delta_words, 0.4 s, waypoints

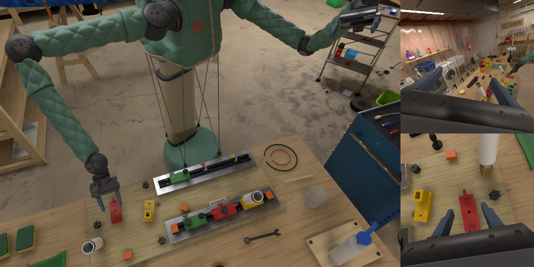R -392 1041 471, 17 86 -48, -94 0 -33, 63. L 512 442 823, -53 7 -84, -75 42 51, 110. Base. Camera 1124, -1 76 64, 100 1 0

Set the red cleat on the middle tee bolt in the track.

R right 1 down 54 away 1 L right 0 tipaway 0 B500500500
